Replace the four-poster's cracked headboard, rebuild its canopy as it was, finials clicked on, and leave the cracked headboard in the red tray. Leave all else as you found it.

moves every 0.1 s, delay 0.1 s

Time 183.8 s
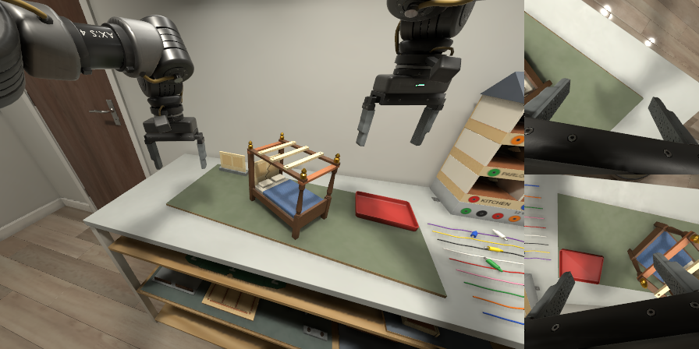C531 R568541343500600500400500497110e582481281 L445565361500600500400500497110e427498299 E498531

hold
R500499500 L500499500
R500496500e500496500 L500495500e500496500
R500491500e500491500 L500491500e500491500
R500486499e501485500 L500486500e499485500
R500482499e501482500 L500482499e499482500
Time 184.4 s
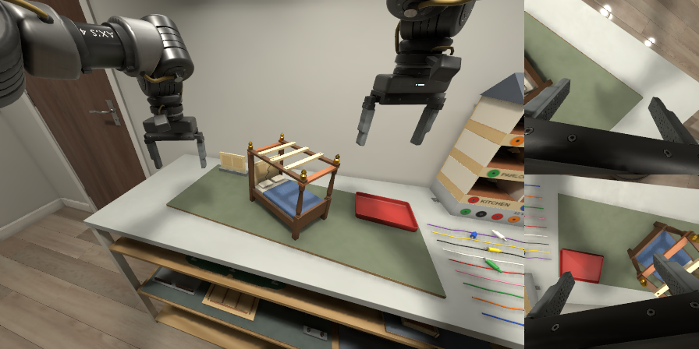C531 R568541343500600500400500497110e582481281 L445565361500600500400500497110e427498299 E498531

R500477500e499478500 L500477499e500478500
R500473500e496476500 L500473500e502476499
R500471500e494475499 L500471500e504475499
R500472500e495475499 L500472500e504475499
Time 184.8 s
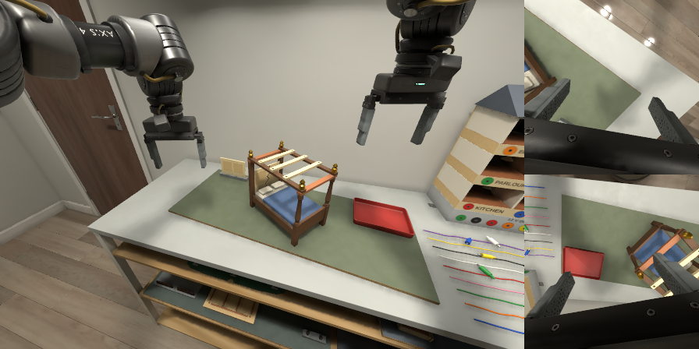C531 R568540343500600500400500497110e581481281 L445564361500600500400500497110e428498299 E498531

R500475500e498476500 L500476500e501476500
R500477500e501477500 L500478500e500477500
R500478500e501477500 L500478500e499477500
R500477500e500477500 L500476500e500477500
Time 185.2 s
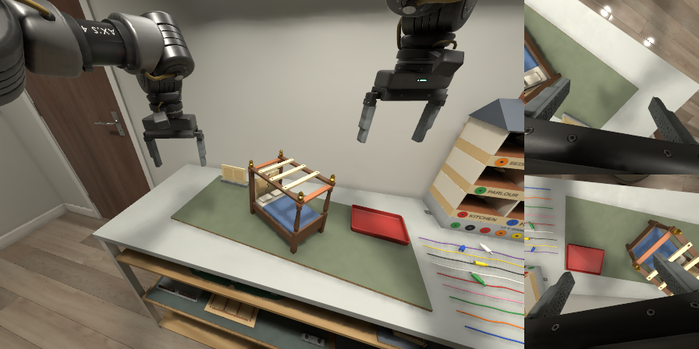C531 R568539343500600500400500497110e580479281 L445563361500600500400500497110e428496299 E498531

R500477499e501477500 L500477500e499477500
R500476499e500477500 L500477500e500477500
R500477500e501477500 L500477500e499477500
R500476501e499476500 L500476500e500476500
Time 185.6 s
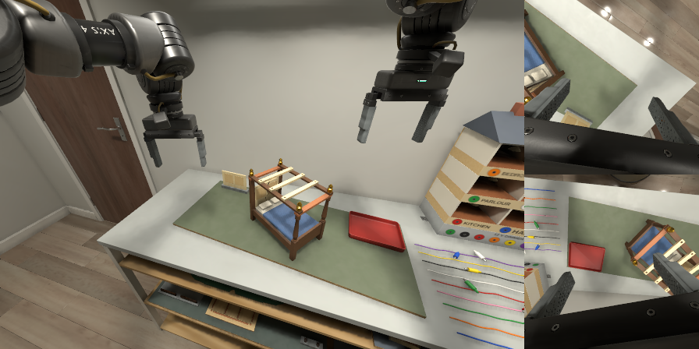C531 R568539343500600500400500497110e580480281 L445564361500600500400500497110e428497299 E498531

R500477500e501477500 L500477500e499477500
R500476500e499476500 L500476500e500476500
R500477499e501477500 L500477499e499477500
R500476500e499477500 L500476499e500476500
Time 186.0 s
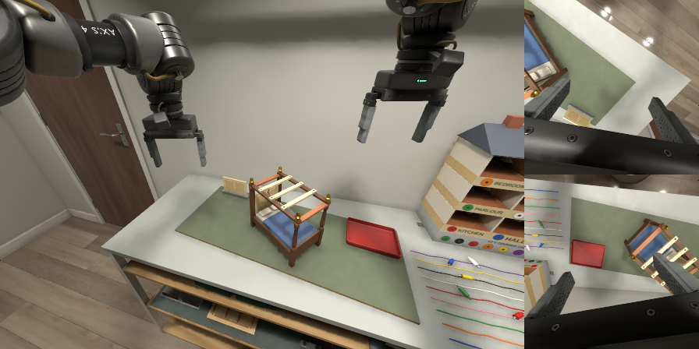C531 R568539343500600500400500497110e580480281 L445564361500600500400500497110e428497299 E498531

R500477500e501477500 L500477500e500477500
R500477500e500477500 L500476500e500477500
R500476500e500477500 L500476500e500477500
R500476500e500477500 L500476500e500477500
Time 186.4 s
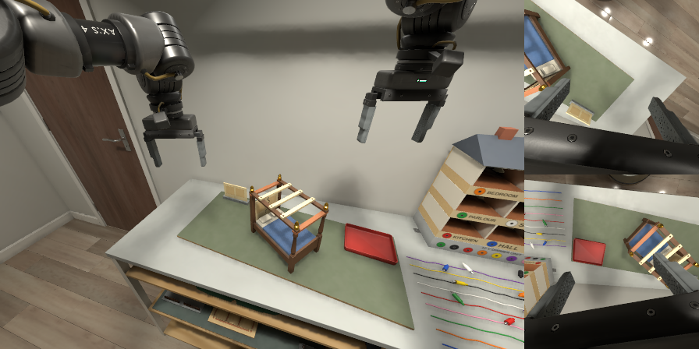C531 R568539343500600500400500497110e580480281 L445564361500600500400500497110e429497299 E498531

R500477500e501476500 L500477500e500476500
R500477499e501476500 L500477500e500476500
R500476499e500476500 L500476500e500476500
R500476500e500476500 L500476500e499476500
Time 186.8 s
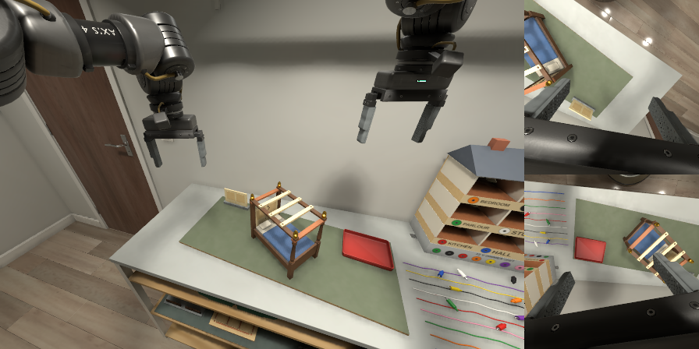C531 R568539343500600500400500497110e580481281 L445564361500600500400500497110e429497299 E498531

R500476500e500476500 L500476499e499476500
R500477500e501477500 L499477499e499477500
R500477500e501477500 L499477500e499477500
R500480500e504478501 L500480500e497478501
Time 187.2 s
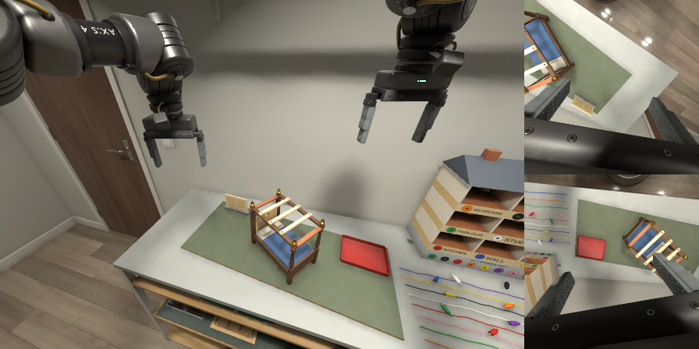C531 R568539343500600500400500497110e580480281 L445564361500600500400500497110e428497299 E498531

R500484500e507480501 L500484500e496480502
R500490499e506486501 L500490500e497486501
R500494500e503493500 L500494500e499493500
hold
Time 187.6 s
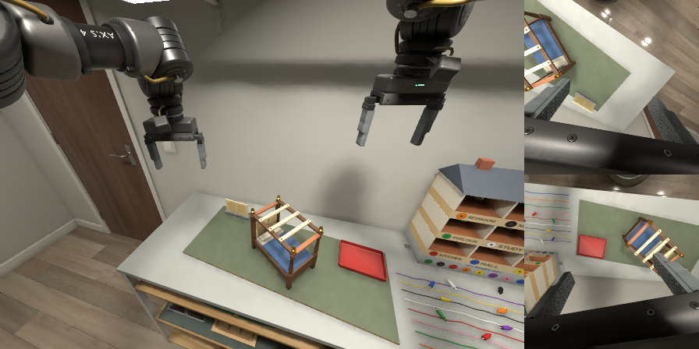C531 R568541343500600500400500497110e582481281 L445565361500600500400500497110e427498300 E498531

hold
hold
B500500499
R500499499 B502500493
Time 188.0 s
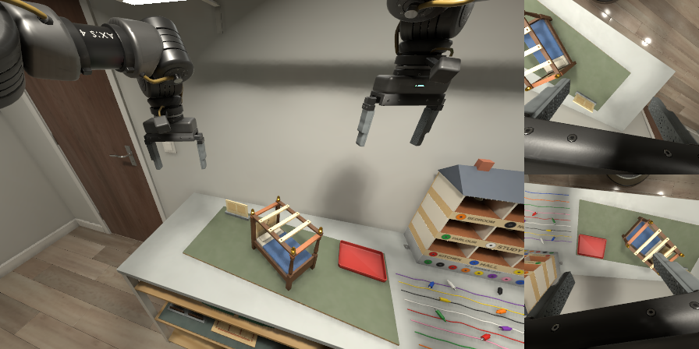C531 R568541343500600500400500497110e582481281 L445565361500600500400500497110e427498299 E498531

B504500482
B507500469
R503501501 L503500502 B510500457
R504501501 L504500502 B513499446
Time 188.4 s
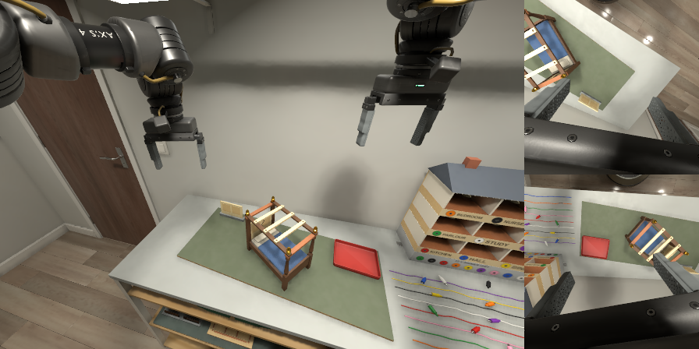C531 R568540343500600500400500497110e583481282 L445565361500600500400500497110e428498300 E498531

L504500502 B515499437
R503500500 B517499431
L502499499 B518499426
B519499421
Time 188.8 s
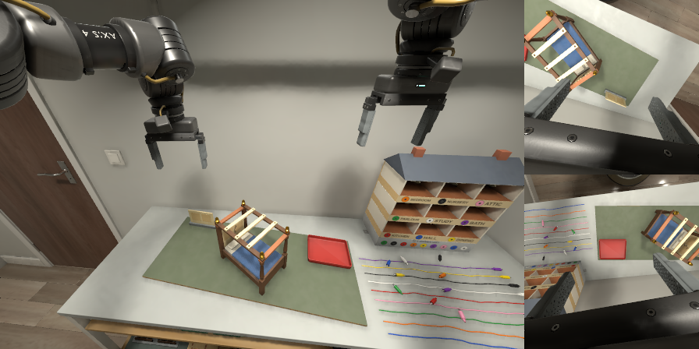C531 R568541343500600500400500497110e583481281 L445565362500600500400500497110e428498299 E498531

B519499420
B519498419
B518499422
B518499427
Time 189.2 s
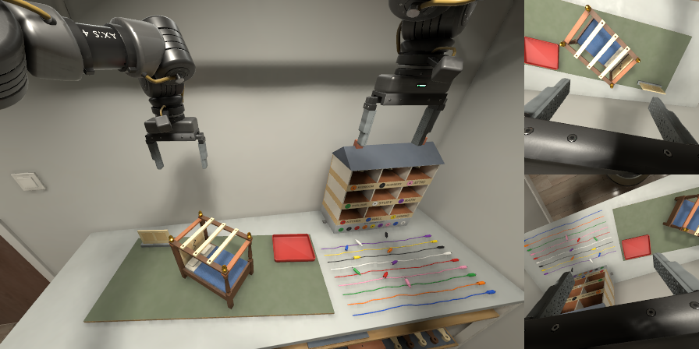C531 R569541343500600500400500497110e583481281 L446565361500600500400500497110e428498299 E498531

B516499435
B514499441
B511499452
R498499498 L498499498 B509499464
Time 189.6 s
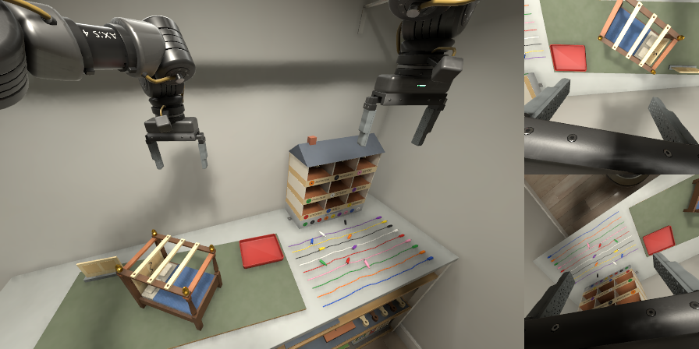C531 R568541343500600500400500497110e583481281 L446565361500600500400500497110e428498299 E498531

B506500476
B503500488
R497499500 L496500499
hold
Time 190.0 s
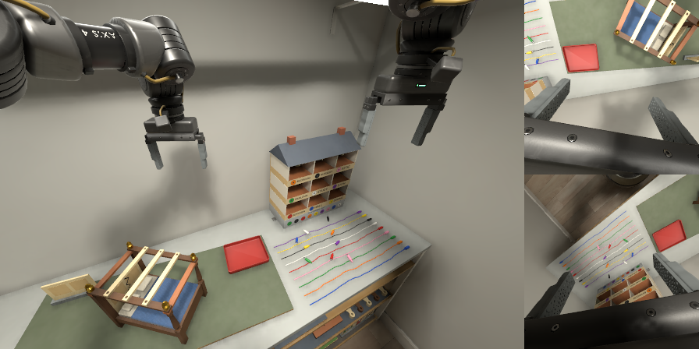C531 R568541343500600500400500497110e582481281 L445565361500600500400500497110e427498299 E498531

hold
hold
R501500500
hold
